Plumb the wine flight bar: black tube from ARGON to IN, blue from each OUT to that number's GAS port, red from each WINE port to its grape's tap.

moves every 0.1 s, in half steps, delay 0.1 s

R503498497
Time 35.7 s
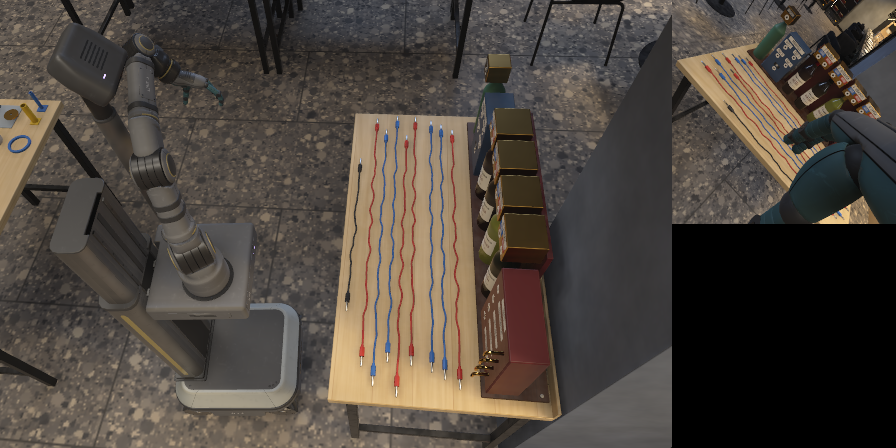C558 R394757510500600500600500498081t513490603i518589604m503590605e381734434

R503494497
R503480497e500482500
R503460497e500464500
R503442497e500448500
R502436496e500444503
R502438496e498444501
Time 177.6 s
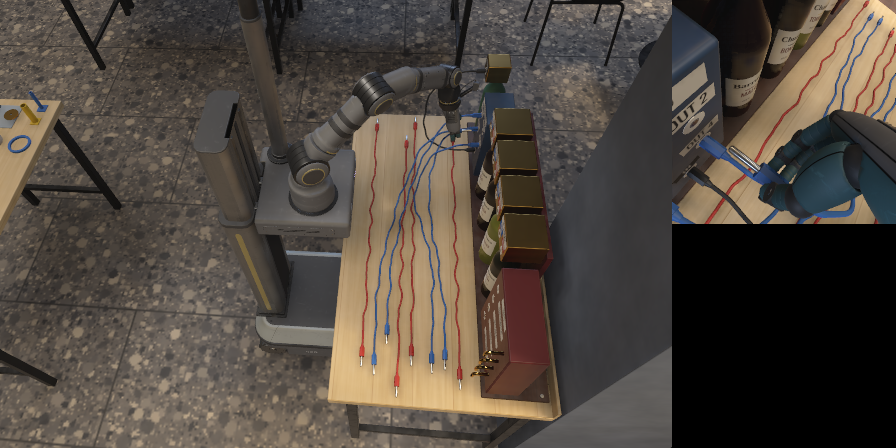C558 R580820528527588539490543410010t513528604i518550605m504551605e511738489

R512500498
R521502498500504503500
R531504497500506503500
R537504497500506503500
R539502496500506503500
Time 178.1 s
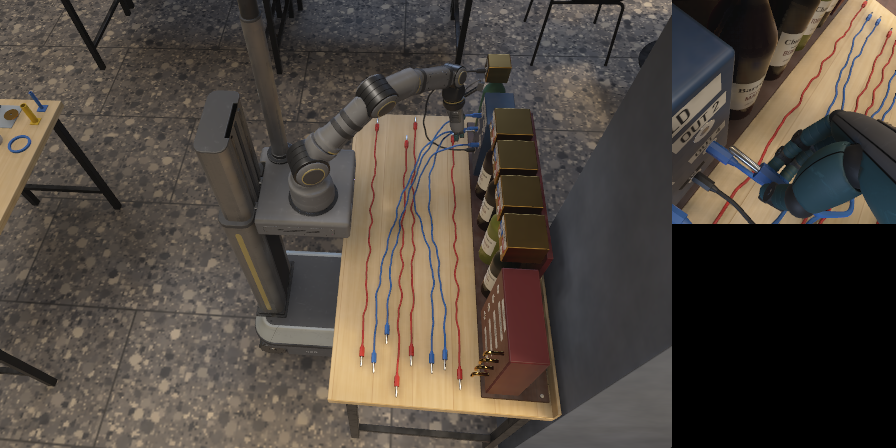C558 R585821528527589537487542410010t513528604i518550605m504551605e514743490

R536498496500504500500t504514495e524532501
R530496493500504497500e519524497
R526494494499504493500e512514495
R523494493498506488500
R520494493498506486500
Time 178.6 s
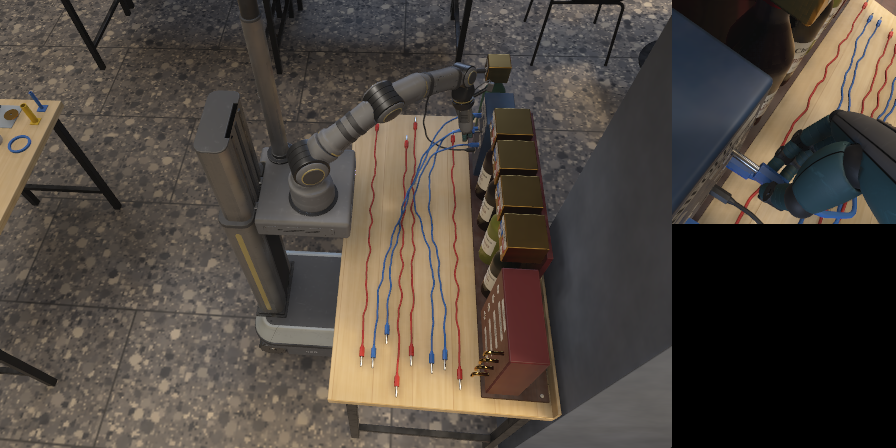C558 R591821527529588536485542410010t513528604i518551605m504551605e517747490

R519496495499508483500
R516496494497508484500t504514495i499490496
R515498496498506486500t505516494i499489495m500494497
Rt506518493i499488495m500493497
Rt506519492i499488495
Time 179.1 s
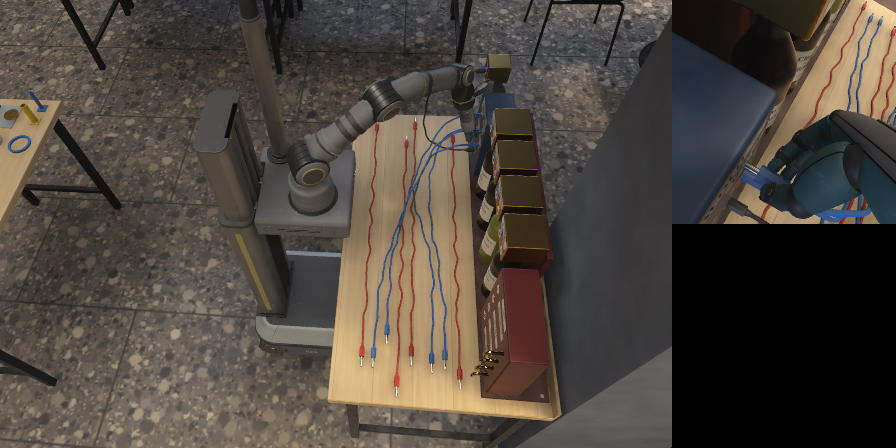C558 R593820527539586534485542410010t512529604i518550605m503551604e517746491

Rt506519493
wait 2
R503498497t503510497i500494498m500497499
R500498497t500500499i501500500m500499500
Rt500499500i500501500m500501500
Rt501499500i500502500m500502500
R499500498500502497500t501499500i499502500m500502500
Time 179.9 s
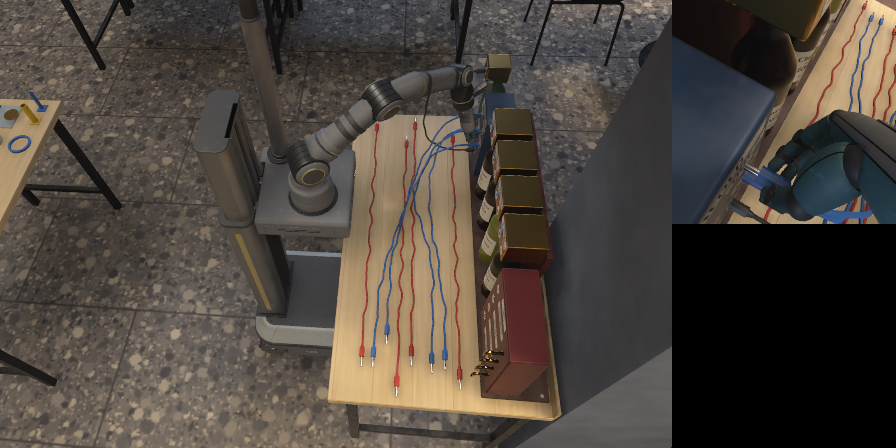C558 R593820527540585534486542410014t511526604i518552605m503553605e516746491

R494500500499504493500t501498500i500503500m500503500
R492500499497506484500t500497500
R487500500495510475500t500497500
R486502502494512465500t500497500i500502500
R481504503495516460500
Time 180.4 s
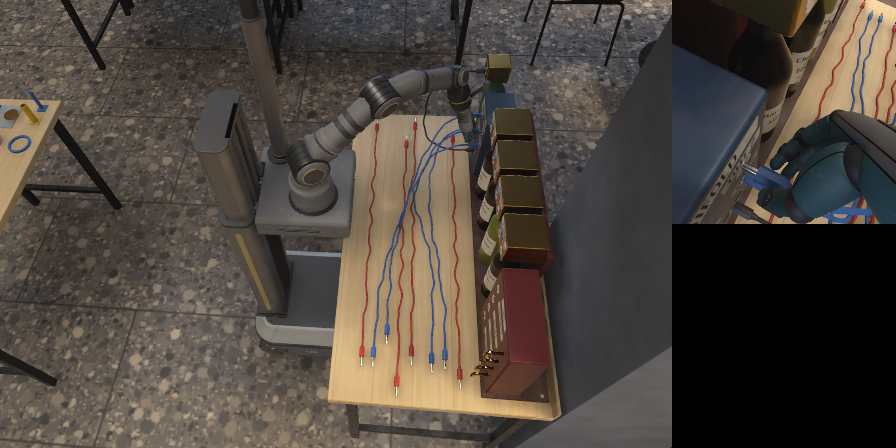C558 R592820527551581530486542410020t512523604i518555605m503556605e513743492

R481504503495516457500t501499500
R480504504494518455500
R480504501493518454500m501501500
R481504503493518454500
R483504501495516457500
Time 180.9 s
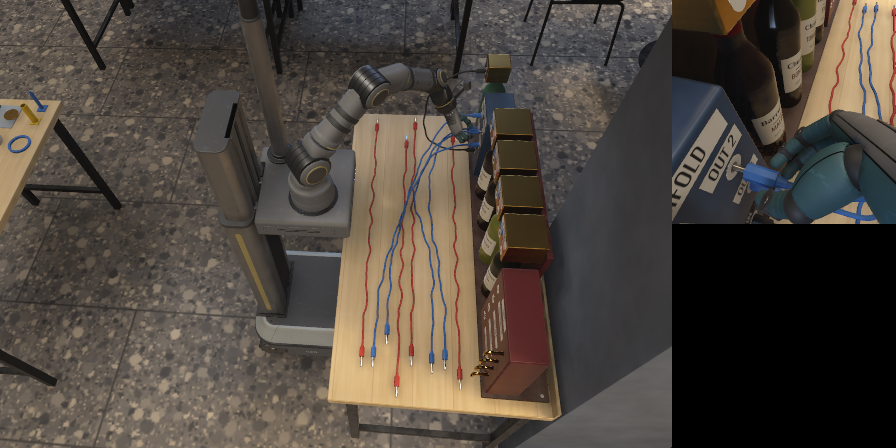C558 R589821527576562519488542410022t513522604i518556605m504556605e507740499

R484504503496514461500
R488502502497510471500
R493502501499508480500
R497500500
hold
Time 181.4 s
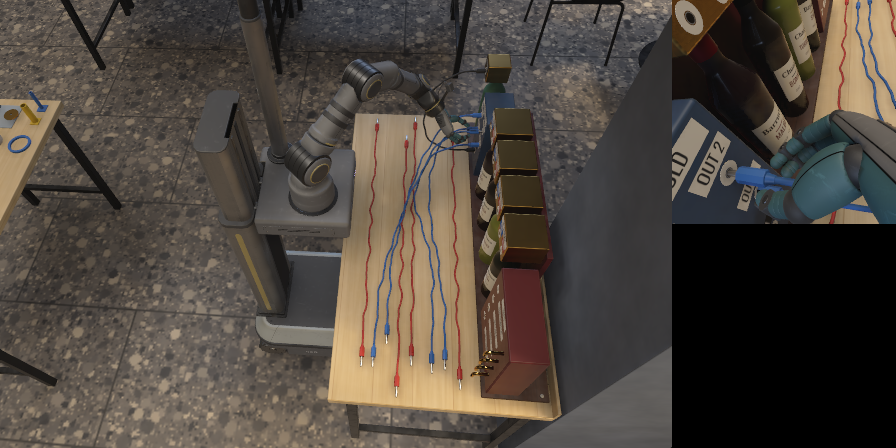C558 R588821528588547512490542410022t513522604i518556605m504557605e504741505

R499500498499502498500
Rt500502500i500498500m500498500
Rt500504500i500496500m500496500
Rt500504500
Rt500504500i500496500m500496500
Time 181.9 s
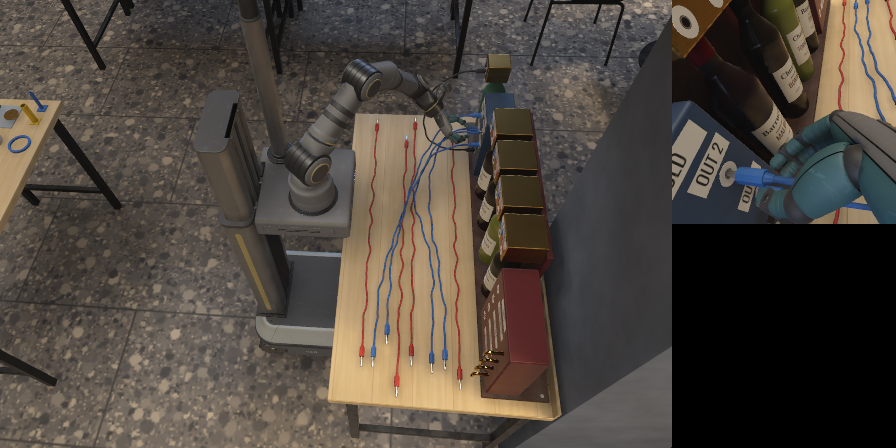C558 R587821528588545511490542410016t513525604i518553605m504554605e504742505

Rt500503500i500496500m500496500
Rt500503500i500496500m500496500
Rt500503500i500496500m500496500
Rt500504500i500495500m500496500
Ri500496500m499496500
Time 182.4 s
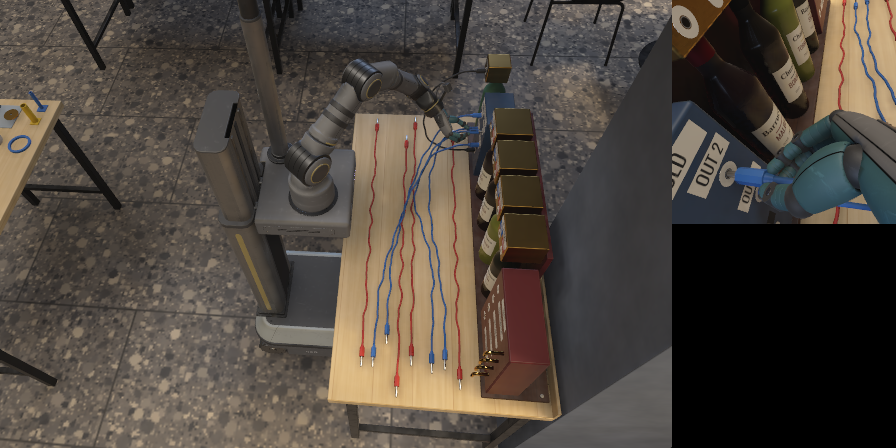C558 R587821528588545511490542410006t513530604i518548606m504548605e504742505

Rt500504500i500500499m499496500
Rt500499500i500501499m500496500
Rm500495500
Rm500495500
Ri500501500m500494500
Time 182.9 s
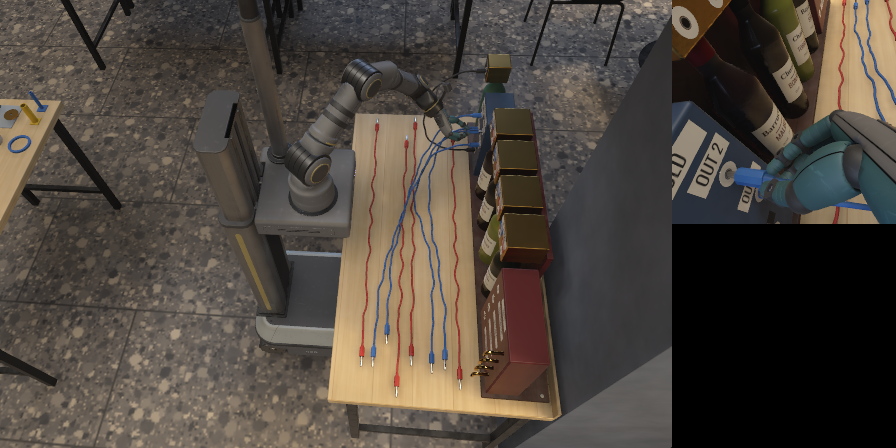C558 R587821528588545511490542410003t513530604i518549605m503542606e504742505

Rt500508498i500496499m501498498
Rt502523491i499487495m501494495
Rt504534481i499479489m501489492
Rt505535478i498477487m501487492
hold
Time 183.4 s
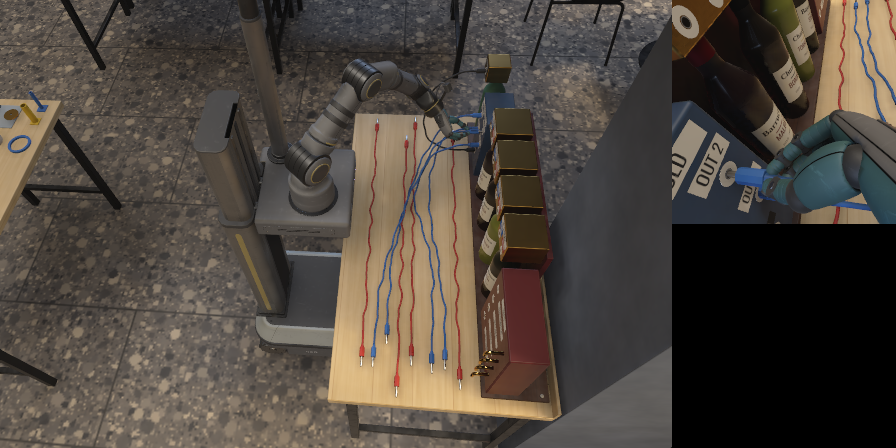C558 R587821528588545511490542410000t513534604i517548605m504540604e504742505

R503498497
R509498498t505532481i498478488m501490494
R517500496t504528485i498480491m501492496
R525500495t503524489i498483493m501493497
R532500494t502519492i499486495m501495498
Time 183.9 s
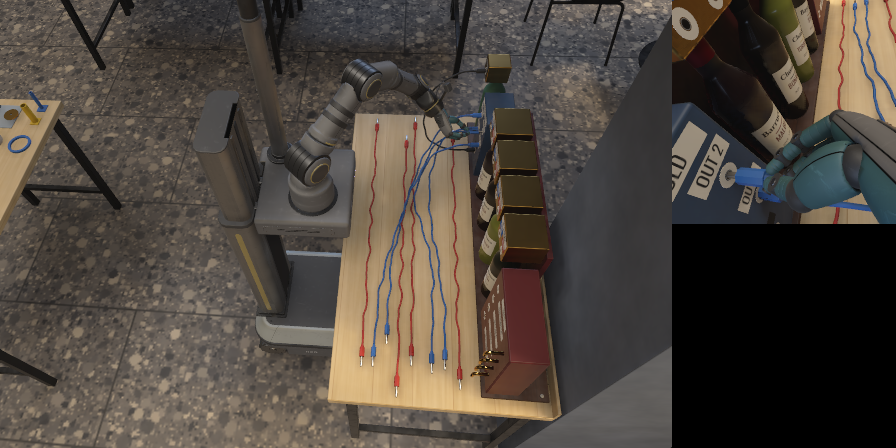C558 R588821528588546511489542410000t513534604i518548605m502538604e505742505

R536500493t502518493
R539500493t503519491m502495497
R537502495t503521491i498485494m501494497
R525502495t503522490i498484493
hold
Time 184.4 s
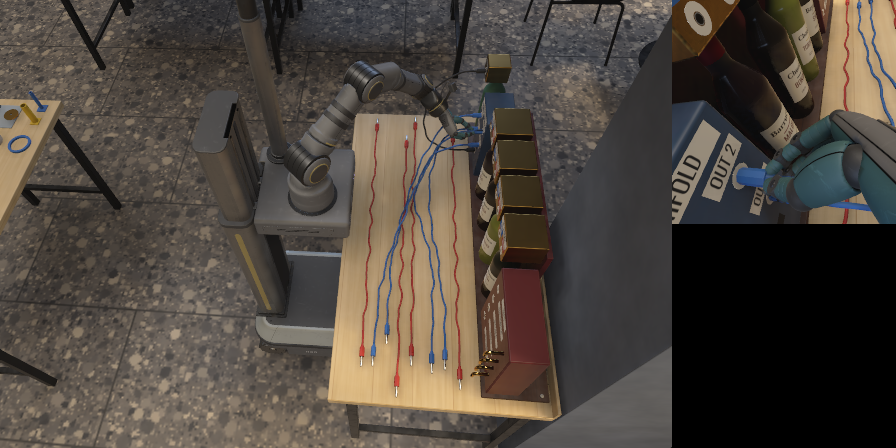C558 R591821527588546511489542410000t512534604i517548606m502538604e506744505

R510504497t504524489i501483492m502494497
R503504497t505525488i503482492
R496504498
R492502499t505527486i501481491m502493496e490494506
hold
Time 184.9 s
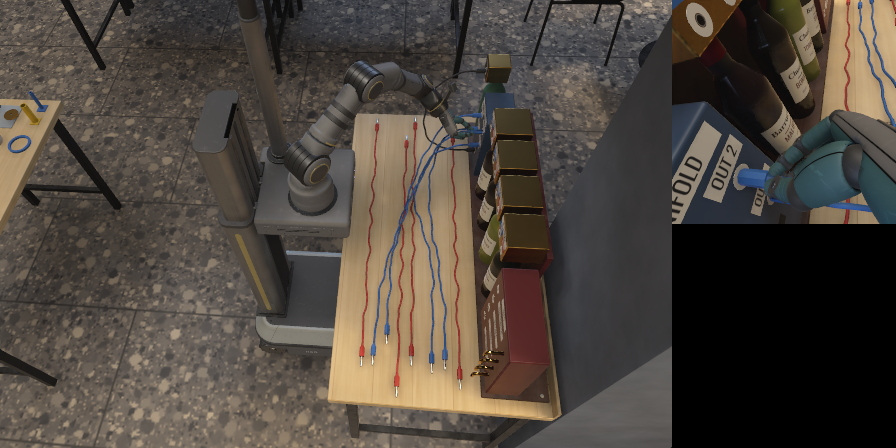C558 R591821527589545511490542410000t511534604i514548605m502538604e506743505

R493502498t505528485i501480490m502492495
Rt504529485
Rt503524488i498483492m501493495
Rt502519492i499486495m501494497
Rt501514494i500489496m500496498
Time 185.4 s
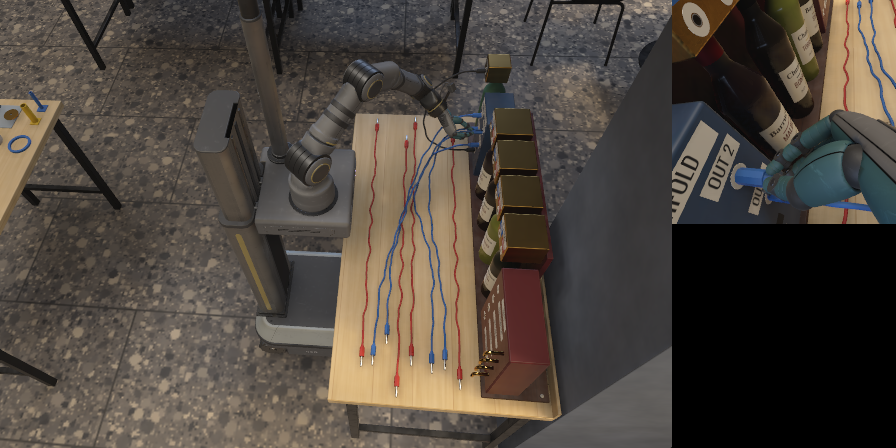C558 R590821527589545511490542410000t513534604i516547605m504539604e505743506

Rt501509497i501493498m499498499
Rt500507498i499495498
hold
hold
hold
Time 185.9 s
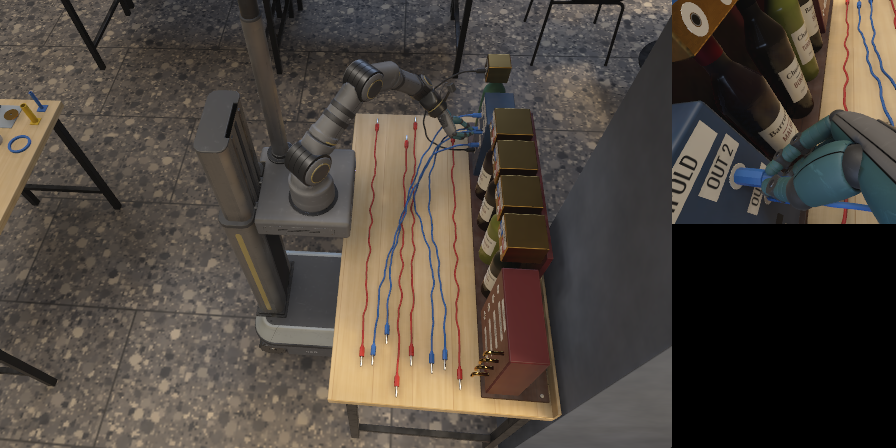C558 R590821528589545511490542410000t513533605i518547606m503539605e505743506

Rm500499499
Rt500500499i500500499m500505500
Rt500492500i500507500m500514501
Rt500488500i500510500m500514500
Rt499489500i500509500m501515500
Ri500505500m501508500
Ri500501500
